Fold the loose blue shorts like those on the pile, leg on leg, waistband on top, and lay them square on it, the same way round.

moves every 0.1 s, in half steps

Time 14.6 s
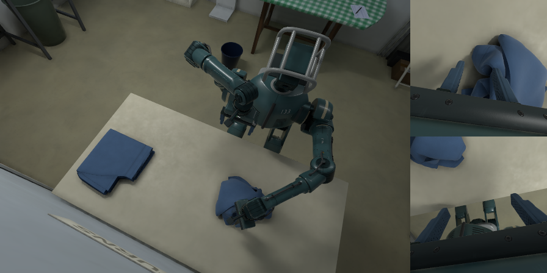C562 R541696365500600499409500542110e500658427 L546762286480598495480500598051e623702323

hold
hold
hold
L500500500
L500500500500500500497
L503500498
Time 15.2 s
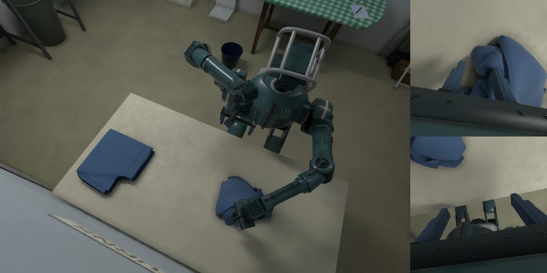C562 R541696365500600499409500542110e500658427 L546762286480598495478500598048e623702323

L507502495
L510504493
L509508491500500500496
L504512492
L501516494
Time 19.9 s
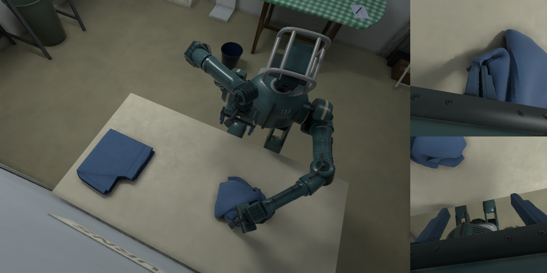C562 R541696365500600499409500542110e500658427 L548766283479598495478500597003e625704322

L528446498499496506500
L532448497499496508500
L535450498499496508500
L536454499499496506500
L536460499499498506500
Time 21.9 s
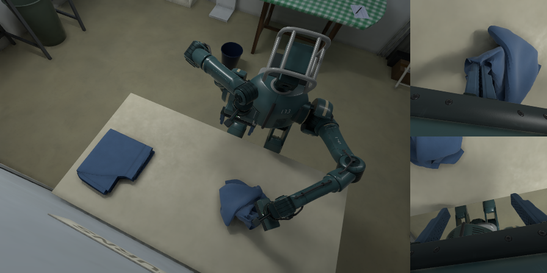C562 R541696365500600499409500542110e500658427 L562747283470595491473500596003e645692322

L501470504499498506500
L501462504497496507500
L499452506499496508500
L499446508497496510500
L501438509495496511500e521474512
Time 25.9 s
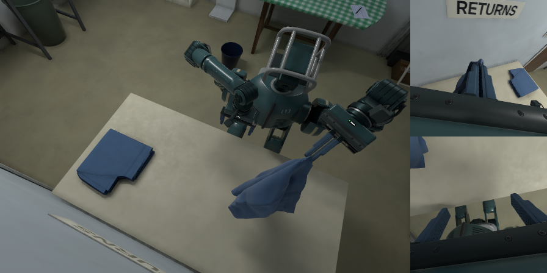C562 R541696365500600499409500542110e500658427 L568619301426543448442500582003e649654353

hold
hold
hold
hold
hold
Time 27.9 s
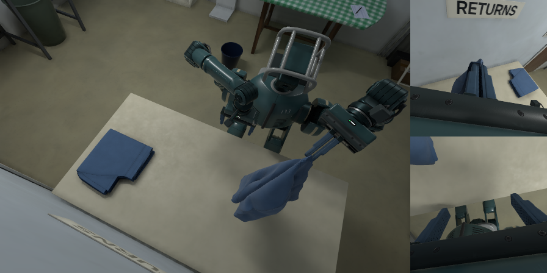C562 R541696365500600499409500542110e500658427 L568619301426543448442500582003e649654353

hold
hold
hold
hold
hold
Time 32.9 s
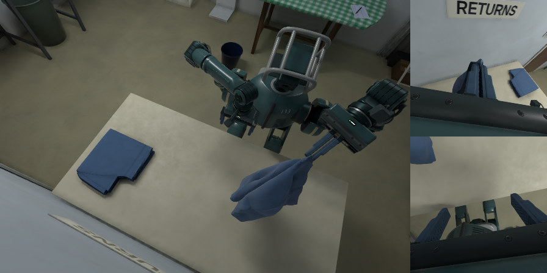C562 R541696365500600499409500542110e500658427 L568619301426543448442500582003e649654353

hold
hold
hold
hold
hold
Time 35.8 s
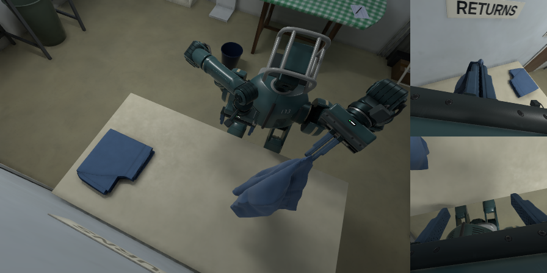C562 R541696365500600499409500542110e500658427 L568619301426543448442500582003e649654353

hold
hold
hold
hold
hold
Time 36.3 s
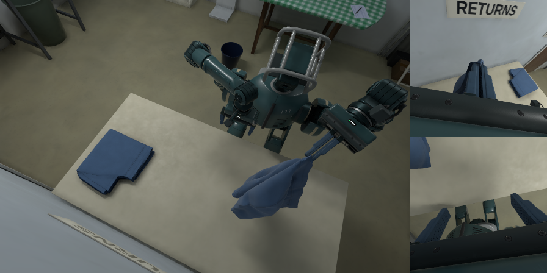C562 R541696365500600499409500542110e500658427 L568619301426543448442500582003e649654353

hold
hold
hold
hold
hold
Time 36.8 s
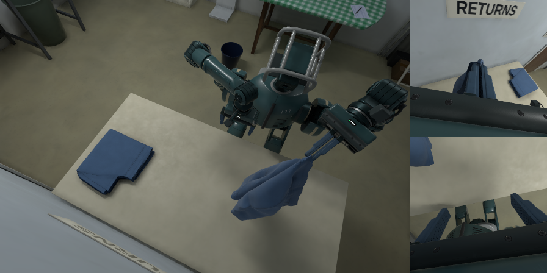C562 R541696365500600499409500542110e500658427 L568619301426543448442500582003e649654353

hold
hold
hold
hold
hold
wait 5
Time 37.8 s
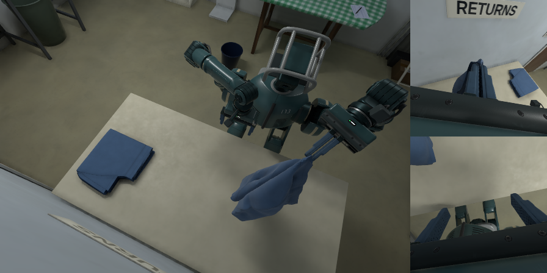C562 R541696365500600499409500542110e500658427 L568619301426543448442500582003e649654353

hold
hold
hold
hold
hold
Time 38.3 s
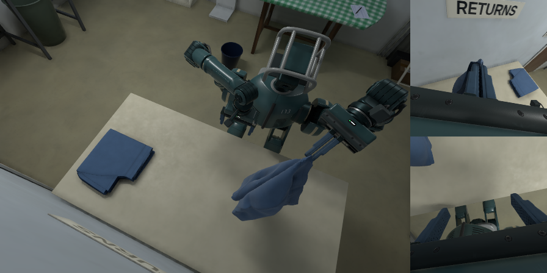C562 R541696365500600499409500542110e500658427 L568619301426543448442500582003e649654353

hold
hold
hold
hold
hold
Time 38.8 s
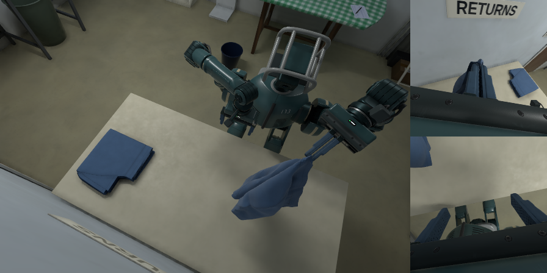C562 R541696365500600499409500542110e500658427 L568619301426543448442500582003e649654353

hold
hold
hold
hold
hold
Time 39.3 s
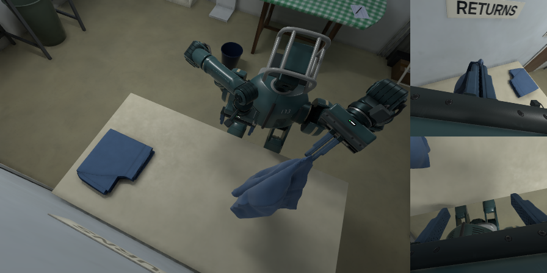C562 R541696365500600499409500542110e500658427 L568619301426543448442500582003e649654353

hold
hold
hold
hold
hold
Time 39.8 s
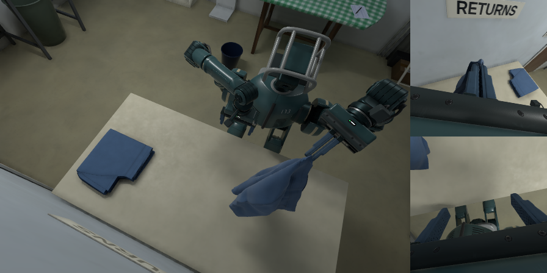C562 R541696365500600499409500542110e500658427 L568619301426543448442500582003e649654353

hold
hold
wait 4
L500500500
hold
R500502500e497494500 Le514492500
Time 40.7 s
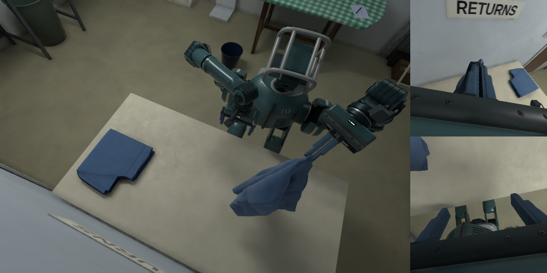C562 R541696365500600499409500542110e500658427 L567619301426543448442500582003e649654353

Re494488499 Le522486497
Re493484500 Le526484492
Re493482500 Le528484490
Re493478500 Le528482490
Re492476499 Le529480489
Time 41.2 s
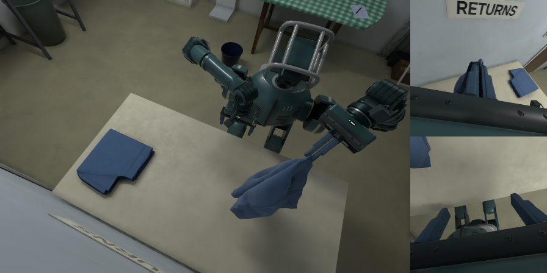C562 R541696365500600499409500542110e498653427 L567619301426542448442500582003e655650351

Re492472499 Le532476490
Re492470499 L500502500e532474490
Re490470497 L501500502e530474491
R501502502e490470497 Le528474490
Re492468496 Le526472492
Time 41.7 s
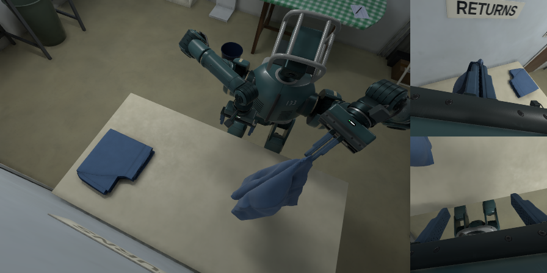C562 R541696365500600499409500542110e496645426 L568619301426542448442500581003e663642348

Re491468494 Le524472493
Re491468494 Le524472493
Re493468493 Le523472494
Re493468493 Le521472495
R500498500e494468492 L501500502e520472493
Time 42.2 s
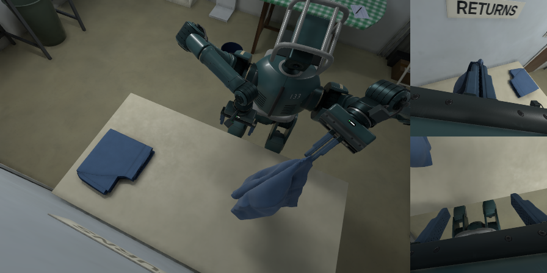C562 R541696365500600499409500542110e494636424 L567619301426542447442500581003e670635347

Re494466492 Le518472495
Re494470492 Le517472496
Re497476492 Le512476496
Re498480494 L500498500e509482499
Re499484496 Le506486498
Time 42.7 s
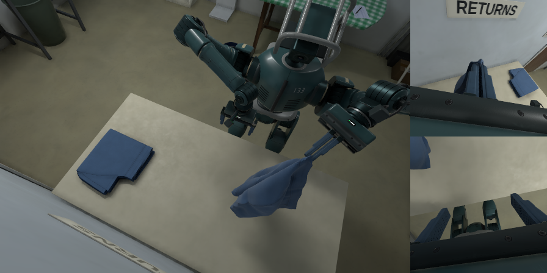C562 R541696365500600499409500542110e493628422 L567619301426542448442500581003e674628346

Re498486497 Le506488498
R501498502
hold
L501496502
hold
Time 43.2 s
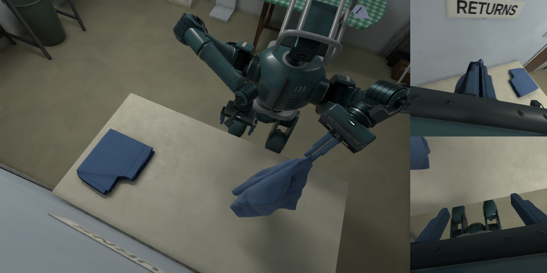C562 R542696365500600499409501542110e493626421 L568619301426543448442500581003e675626345

hold
L500498500
hold
hold
hold
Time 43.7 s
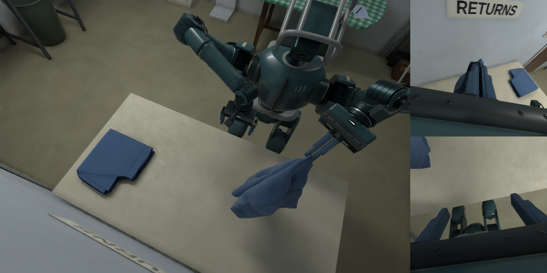C562 R542696365500600499409501542110e493626421 L568619301426542448442500581003e675626345

hold
hold
hold
hold
hold
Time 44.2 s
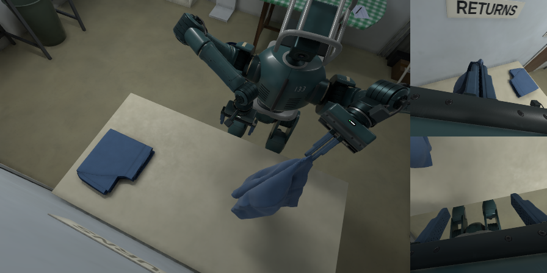C562 R542696365500600499409501542110e493626421 L568619301426543448442500581003e675626345

hold
hold
hold
hold
hold
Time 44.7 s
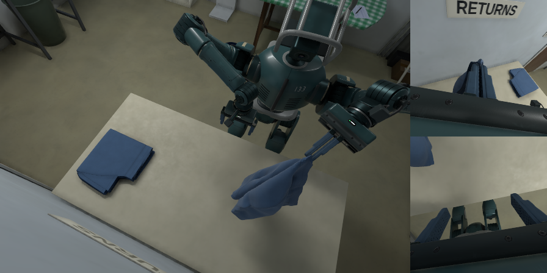C562 R542696365500600499409501542110e493626421 L568619301426543448442500581003e675626345

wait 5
R497500500502502499500 L501498502497502500500
R496502498502504496500 L501498502495504496500
R495502496501506494500 L501500502493506493500
R494502495501508492500 L501500502490506490500
R493504493503510490500 L503498500489508488500
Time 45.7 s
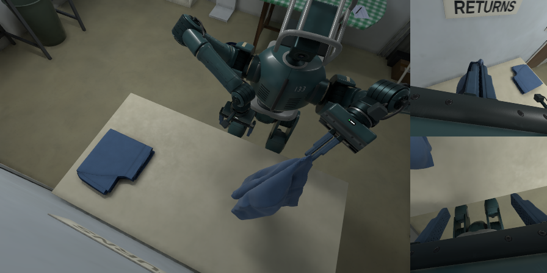C562 R540696364505600501411504546110e491628421 L568619302427544448446507584003e674627345

R491506491502512489496 L501498502487510485500
R490506490504514488500 L502498503485512481500
R489506491504514485495 L502498503485514481500
R489508491504516485500 L504500502483516480500e496496498
R489508488506516484500 L506500501479516478500
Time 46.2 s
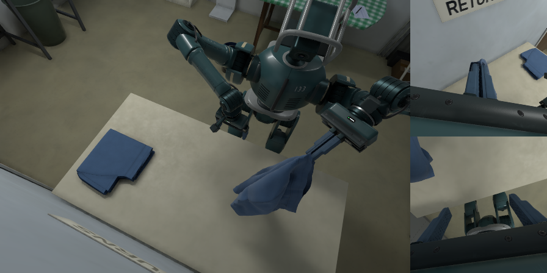C562 R538698362517598503419513557104e486633422 L569619302429550451459528587003e672626344

R488506486505518482500 L507500503479516478500
R489506488503518483496 L505502504482516478500
R489508488504518485500 L505500504481516479500
R491508487505516482500 L505498504479516478500
R491508487505516482500e488516504 L506500501481516477500
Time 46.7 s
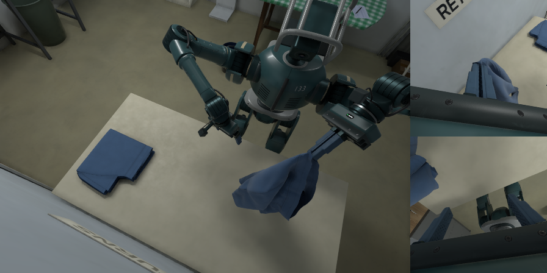C562 R535700358534594503433522571100e481639422 L570619303433556452481551584003e671626343

R491506487505518482497 L504500502481518477500
R492506489506518484500 L507500503479518478500e493494505
R494508487504516485500 L507500503479516478500
R494506487503518483500 L507498503481516479500
R494506487505518482497 L504498502481516479500
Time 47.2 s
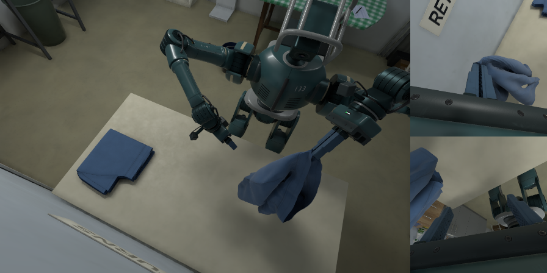C562 R533702354550587500450528582097e478644424 L572619303438561451508567574003e668625344

R494508487506516484500 L506500501481516477500
R494508485506518484500e482534503 L507500503481516477500
R497506485505518482500 L507500503479516478500
R496508488503518483496 L507500503479516478500
R496508488504516485500 L507500503482518478500e496494505
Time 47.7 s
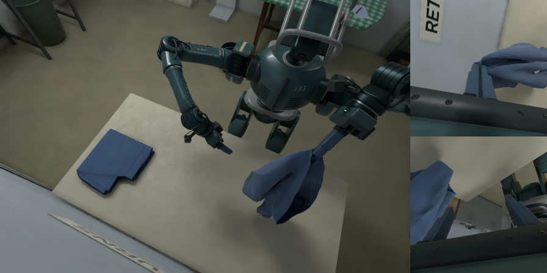C562 R531704350563578495469530590090e474652424 L573620304445565449534574558003e666624344

R497508485504516485500 L507500503485522479500
R497508485504516485500 L506500505488524479500
R497508485504516485497 L506500505489524481500
R498508487505516482500 L508500504489526481500
R498508487503516483500 L508502504488526479500
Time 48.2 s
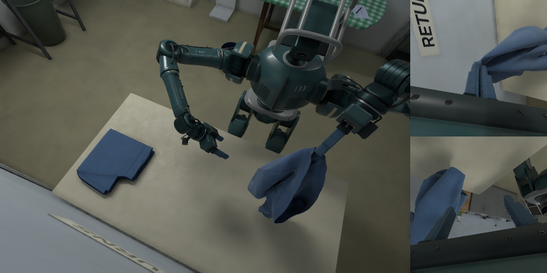C562 R530706346573567488488529595087e472657425 L575620305447571453560570538003e665624343

R498508487504516485500 L508502504488524479500
R498508487504516485496 L509502506488524479500
R497510485504516485500 L509502506488526479500e495496503
R497510485504516485500 L509502506491524480500
R498508487504516485500 L509502506491524480500
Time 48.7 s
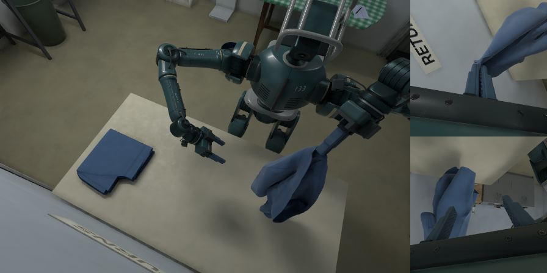C562 R530709343579558480505526596083e470662426 L577621306451576457578560516003e663623343

R500508486504516485496 L508504504488526479500
R500510486506516484500 L508504504488526479500
R498510487504516485500 L510504503488524479500
R498508487504516485500 L510504503488524479500
R499508488503516483497 L508504504489526481500
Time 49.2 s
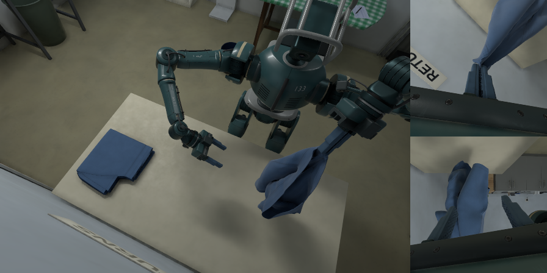C562 R529711338583546469525518595079e469667427 L580623307458581460590541487003e661624342

R499508488504518485500 L508504504489526481500
R499508488504518485500 L507506503488524479500e493494505
R501506487504516485500 L505506504488524479500
R502506489504514485497 L505504504489524481500
R502508489502514486500e498512501 L506508501491520484500
